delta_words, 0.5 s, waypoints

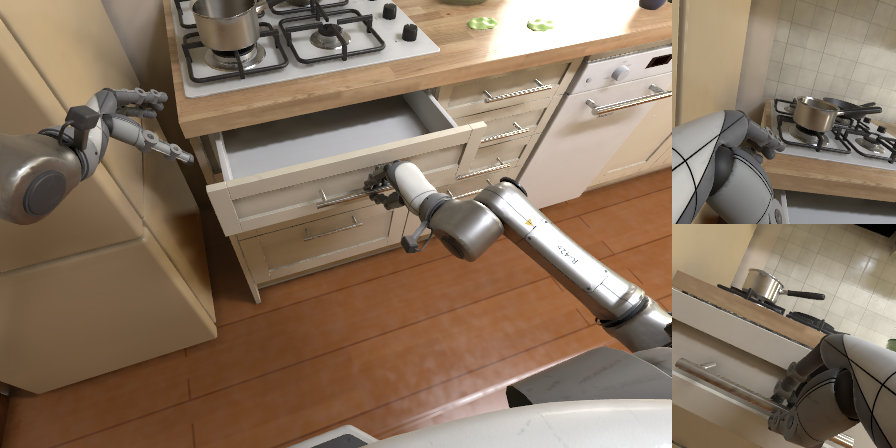R 79 563 505, -44 78 45, -26 -59 76, 0, tips 17 43 134, 26 60 135, 6 57 135, -11 55 131. L -252 357 454, 59 62 52, 54 19 -82, 104, tips 9 10 133, 25 -112 135, 7 -113 135, -11 -113 131. Camera 1357, 0 80 60, 100 0 0

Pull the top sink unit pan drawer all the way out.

R right 63 up 4 near 187 tipnear 3 tipright 1t502530486i496481491m500493497r500495498 L up 1 near 1 tipaway 0
